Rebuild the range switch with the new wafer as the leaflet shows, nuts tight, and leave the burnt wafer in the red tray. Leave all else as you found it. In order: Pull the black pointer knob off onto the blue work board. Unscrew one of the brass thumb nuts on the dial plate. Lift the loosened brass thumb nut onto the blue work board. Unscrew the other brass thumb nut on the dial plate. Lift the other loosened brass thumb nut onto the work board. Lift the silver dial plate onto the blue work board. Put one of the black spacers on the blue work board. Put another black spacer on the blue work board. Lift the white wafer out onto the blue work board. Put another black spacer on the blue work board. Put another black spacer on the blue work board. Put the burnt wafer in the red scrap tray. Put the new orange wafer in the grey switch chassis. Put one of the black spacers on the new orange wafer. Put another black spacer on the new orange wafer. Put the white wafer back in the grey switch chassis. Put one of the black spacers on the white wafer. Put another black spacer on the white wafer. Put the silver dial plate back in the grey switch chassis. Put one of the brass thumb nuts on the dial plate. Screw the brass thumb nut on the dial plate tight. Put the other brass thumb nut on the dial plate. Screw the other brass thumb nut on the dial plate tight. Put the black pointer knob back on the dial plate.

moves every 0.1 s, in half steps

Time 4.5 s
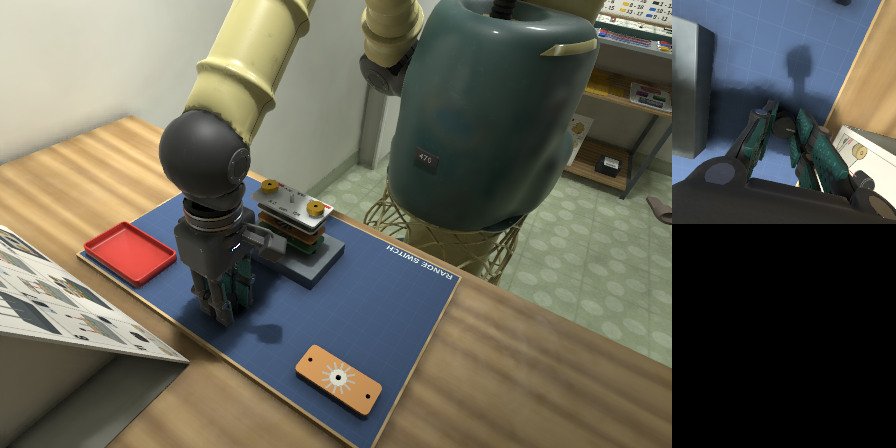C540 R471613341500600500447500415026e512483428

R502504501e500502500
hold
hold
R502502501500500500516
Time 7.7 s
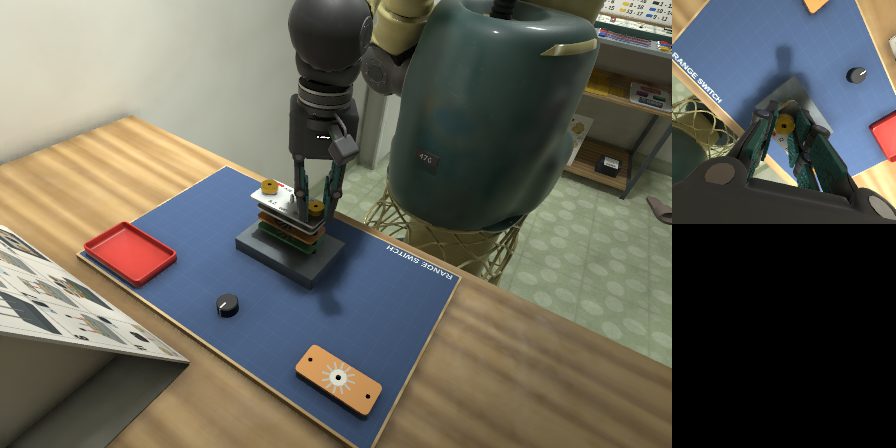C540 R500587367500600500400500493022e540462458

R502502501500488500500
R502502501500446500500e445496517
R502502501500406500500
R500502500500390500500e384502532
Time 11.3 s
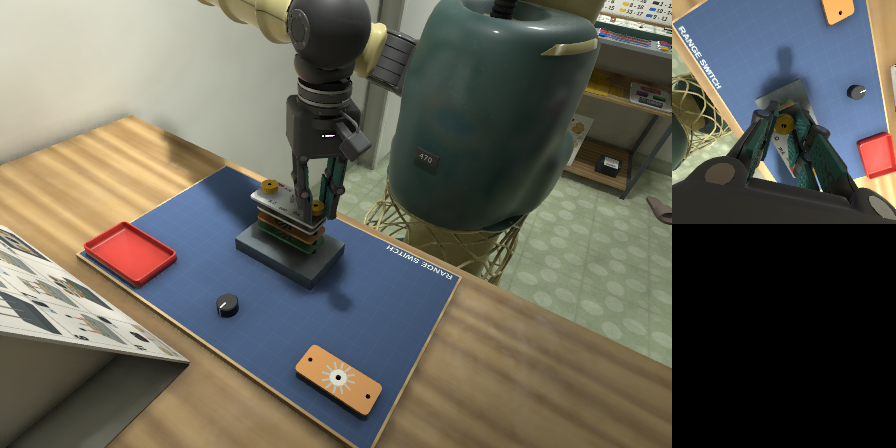C540 R500587367500600499404500471022e429532465

R498498501502502501511
hold
R501500502499500502500
R502500501499502502500
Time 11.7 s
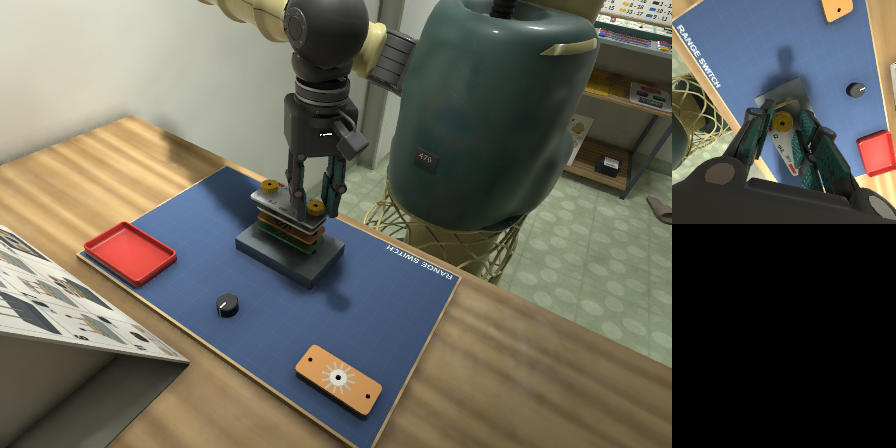C540 R499587367500600500404500472033e429532465

R502500501500536500500
R502500501501578498500e513470506
R502500501500598500500
R503502505500604500500e517460511
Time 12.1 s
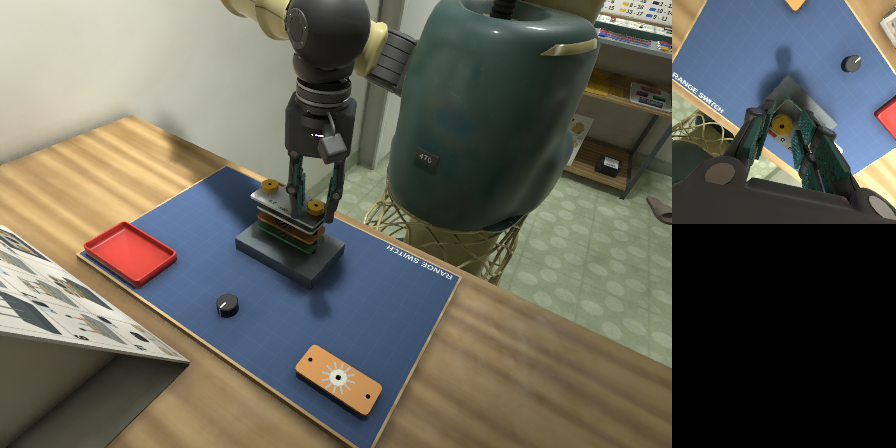C540 R500587366499600500402499519033e432526466

R501498502501604498500
R500500500501606498500e520460510
R502498499500608500500
R502498499500608500500e524454509
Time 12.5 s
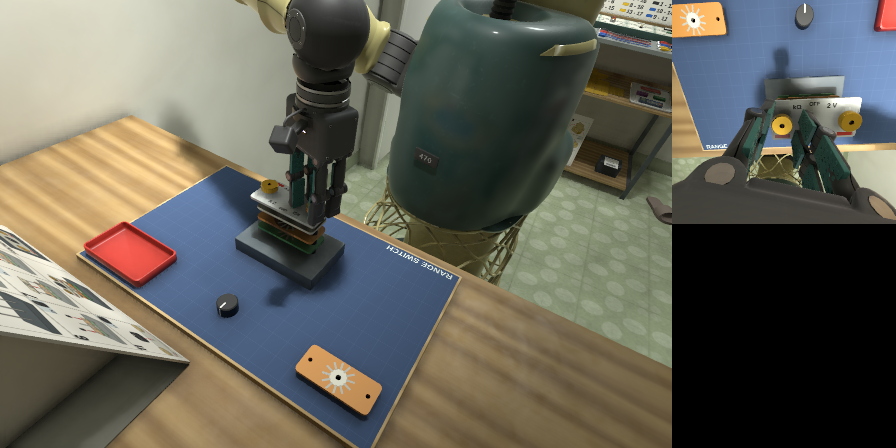C540 R500587367500600500446500584033e436516468

R502498501500608500500
R500500500500608500500e530452511
R500498500498608499500
R502498501498608499500e535450508
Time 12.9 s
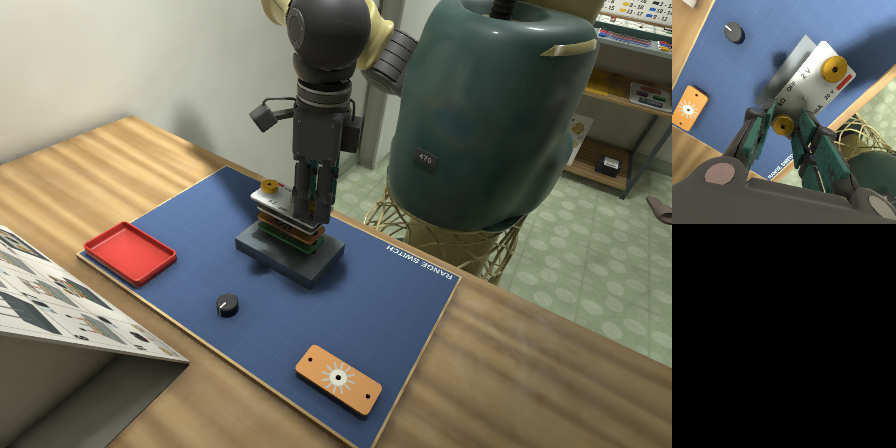C540 R500587367499600500516500599033e443506471

R502498501500606500500
R501500498500608500500e544448505
R502500499500612500500
R502500501500612500500e557444506
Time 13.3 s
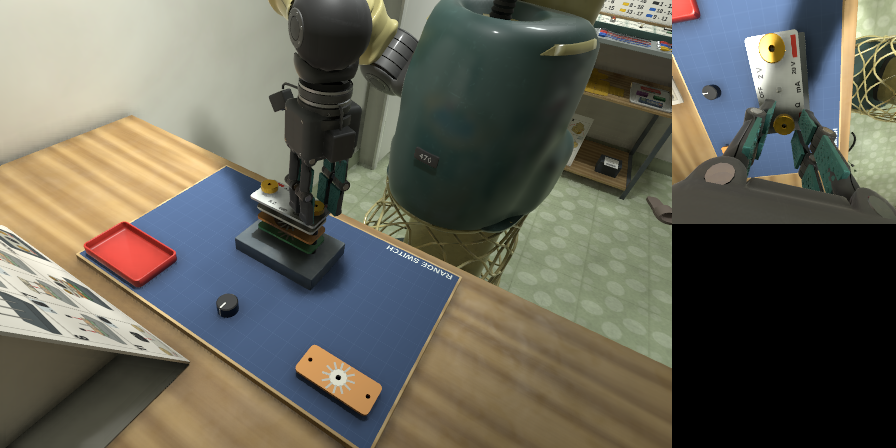C540 R500587367499600500584501555033e453494472

R502498501500612500500
R500498500500614500500e566442503
R500498500500612500500
R500500500498614499500e577444500
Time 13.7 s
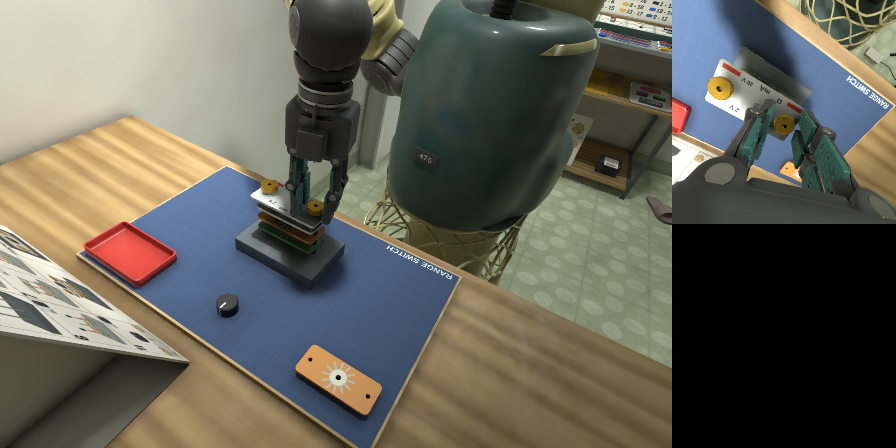C540 R500587367499600500596501471033e468481472

R502500499498612499500
R502500499500612500500e590450493
R502498501500612500500
R500500500500612500500e600458488
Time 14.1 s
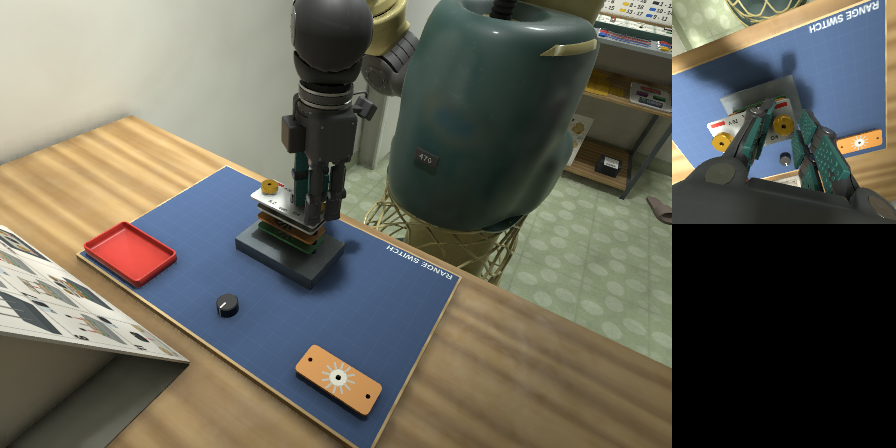C540 R500587367499600500530500405033e488470471

R500500500500612500500
R500500500500614500500e606468481
R502500499500614500500
R502500501500610500500e609480476
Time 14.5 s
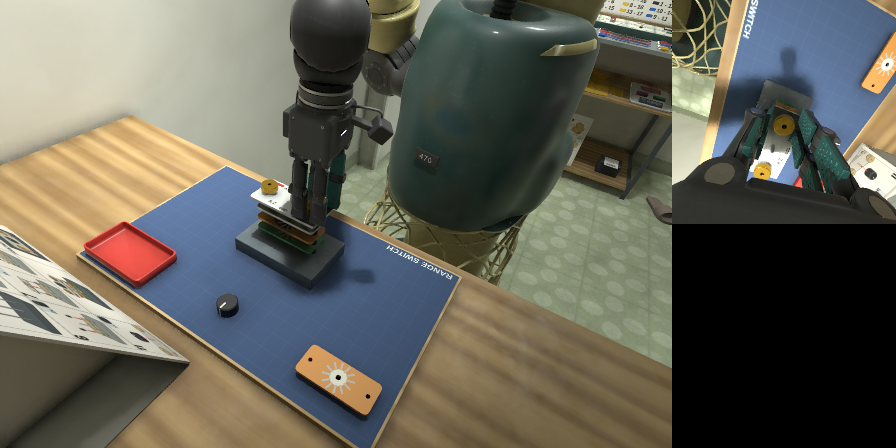C540 R500587367500600500446500416033e511463466

R500500500500612500500
R500500500500612500500e611494471
R500500500500604500500
R500500500500564500500
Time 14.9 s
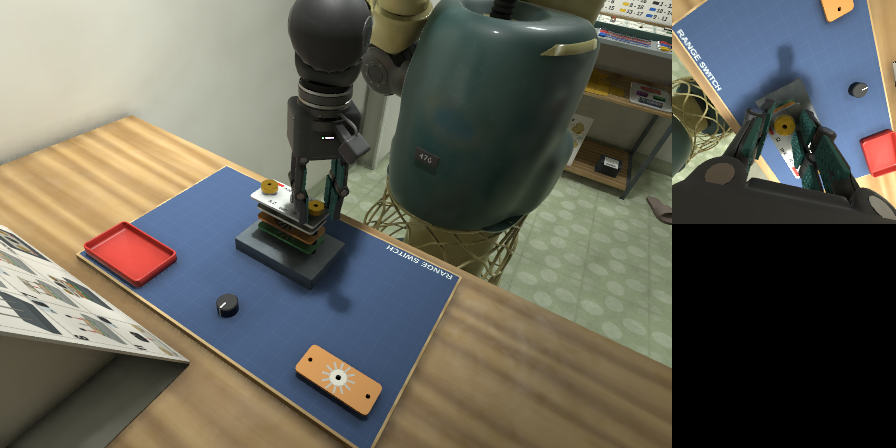C540 R500587367500600500403500475033e535461460

R500500500499522502467
hold
R500500500500498500500
hold
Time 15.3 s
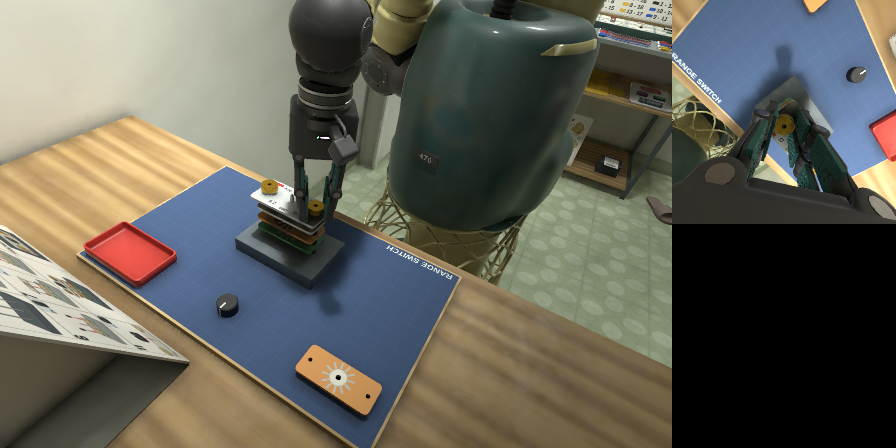C540 R500587367499600500400499494022e539462459

R502500501500492500500e484498506
R502500501500452500500e445496517
R502498501500408500500
R502498501500390500500e388504531
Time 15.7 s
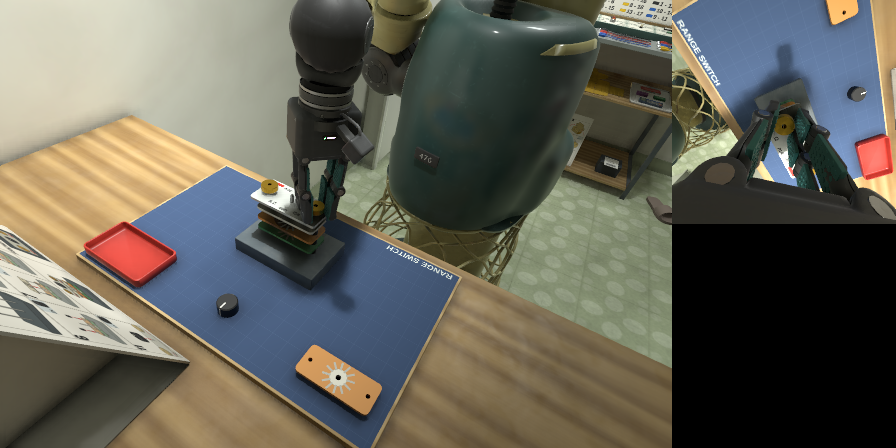C540 R500587367499600500409499459022e529461462

R502498501501386498500
R502498501501384498500e377518528
R502498501501386498500
R502498501501386498500e381532521
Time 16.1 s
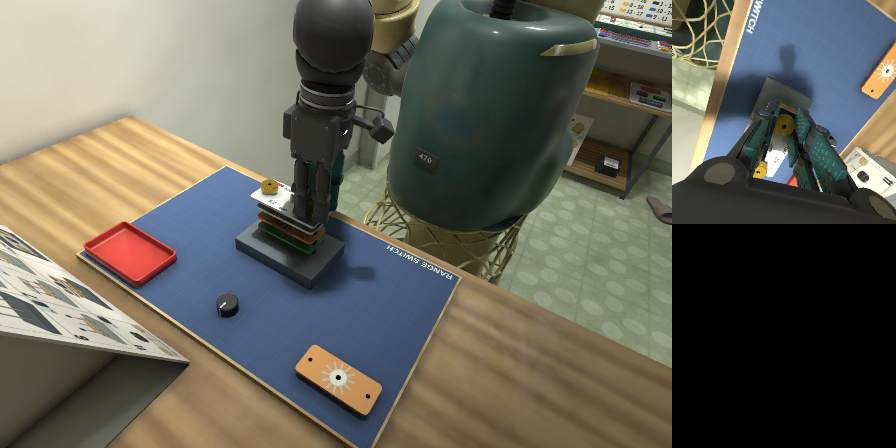C540 R500587367498600500462499407022e505464468

R502498499501386498500
R502496499502386499500e385546514
R502496499502386499500
R502496501501386498500
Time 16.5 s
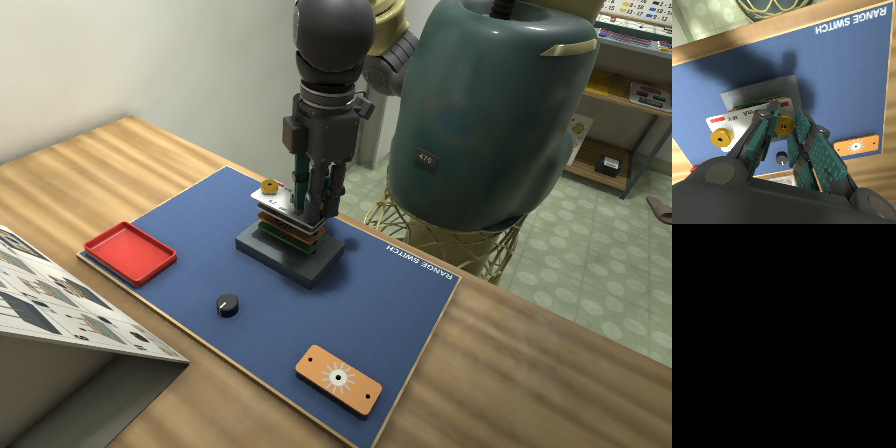C540 R500587367498600500546501411022e481473471

R502496501501386498500e404558507
R502496501501386498500
R502496501501386498500e416564500
R502496501500386500500
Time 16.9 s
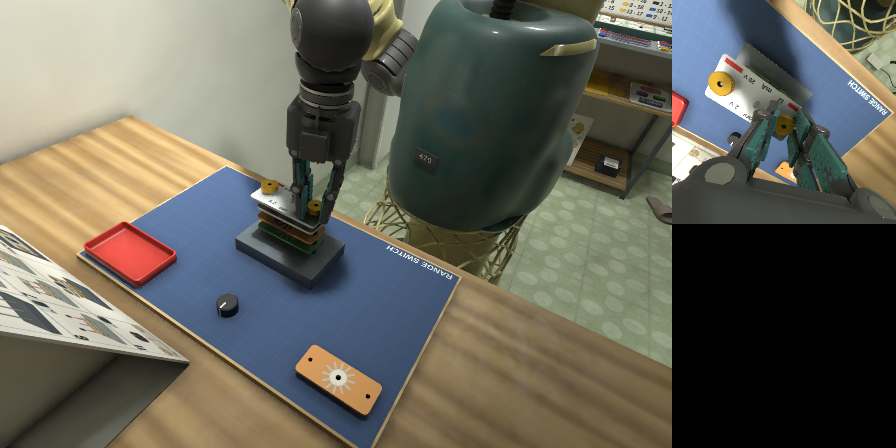C540 R500588367499600500599501488022e463485472

R502496501501386498500e430564496
R502496501501388498500
R502496501500388500500e442562493
R502496501500388500500
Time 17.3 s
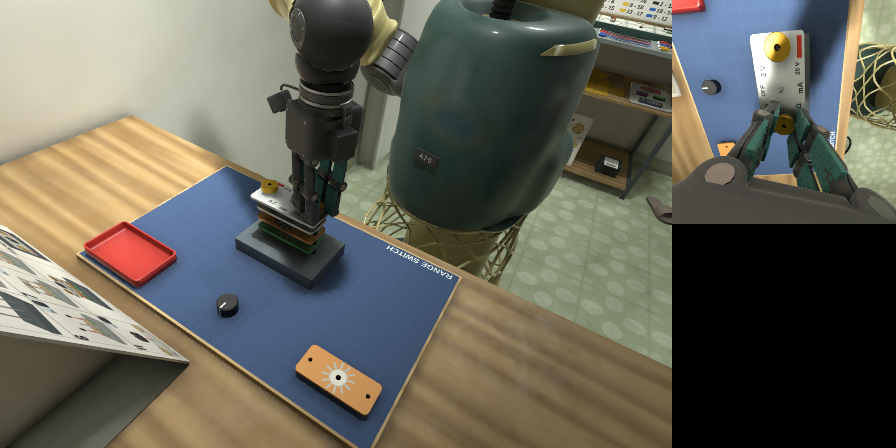C540 R500588367499600500580501560022e449498471

R502496501500392500500e457556491
R502496501500392500500
R500496500502392501500e466552490
R500496500502392501500
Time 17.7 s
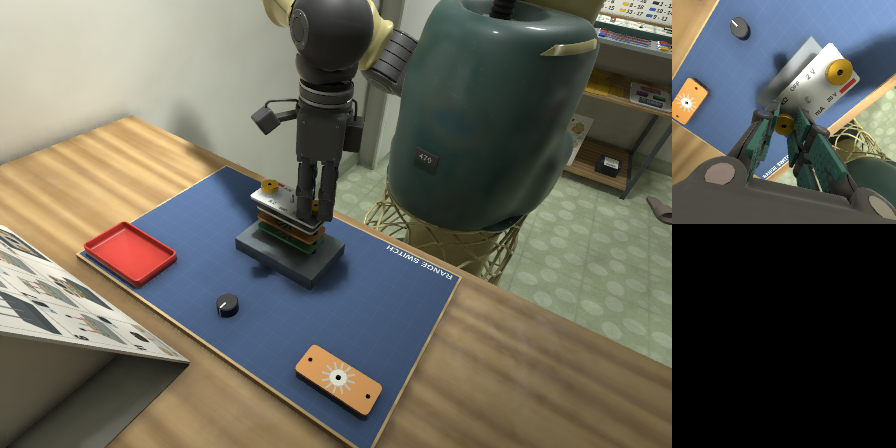C540 R500588367499600500509501600022e440510469

R500496500500394500500e470550489
R502496501500394500500
R500496500500392500500e476548489
R501496498502394501500
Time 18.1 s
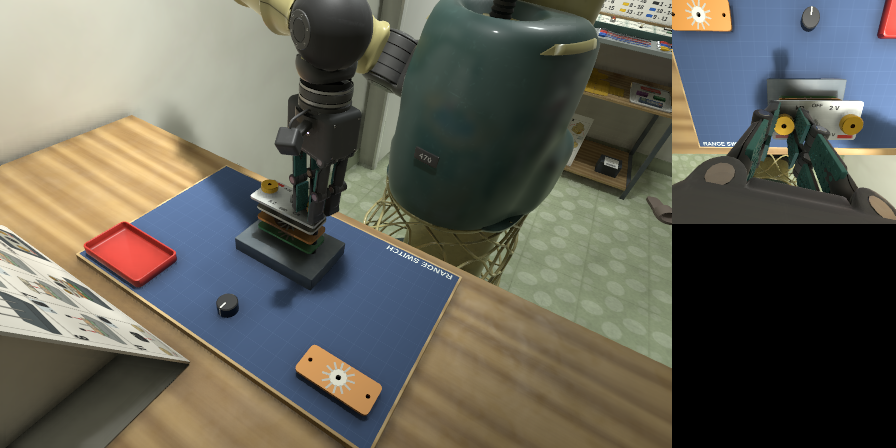C540 R500588367499600500426500567022e434521467

R500496500502396501500e481544488
R502496501500396500500
R500496500500396500500e484540489
R500496500500410500500
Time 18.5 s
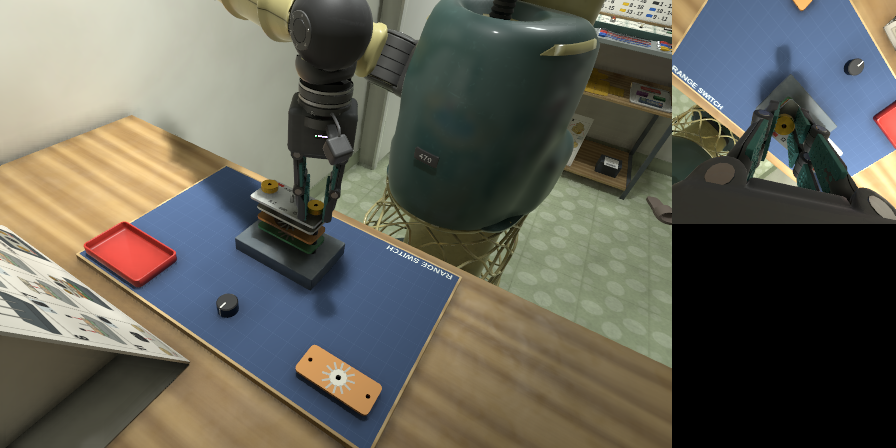C540 R500587367499600500400499494022e430530465

R500496500500450500500
R500496500500484500500
R500496500500498500500
hold
